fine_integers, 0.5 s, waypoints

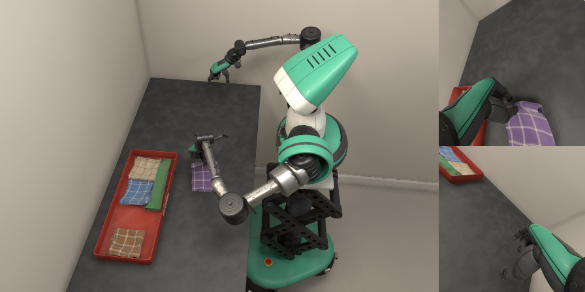R 420 -423 1020, 0 1 -100, 98 17 0, 47, tips 15 4 124, 15 89 125, 6 43 74, -10 40 66, -21 39 59. L 430 21 921, -13 20 -97, -52 82 24, 0, tips 15 -40 124, 16 -55 125, 7 -45 63, -10 -43 56, -22 -42 51. Base. Camera 229 1108 2229, 8 -67 -74, -99 -12 0
42036,-42283,102015,-20164,-24016,-99,4663,1514,449,12437,1476,8894,12526,645,4330,7437,-984,4012,6610,-2112,3920,5926,43041,2106,92069,8425,-29298,-3550,0,1486,-3970,12379,1629,-5488,12461,659,-4501,6284,-981,-4298,5622,-2209,-4164,5091,0,0,0

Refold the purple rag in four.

42034,-42284,102008,-20159,-24014,-105,4690,1507,465,12433,1480,8914,12524,641,4291,7359,-988,4013,6563,-2088,3922,5928,43012,-2059,89886,7238,-29655,-4088,0,1595,-5108,11944,1823,-4313,11985,655,-4507,6283,-989,-4312,5612,-2150,-4179,5157,6,2,-1
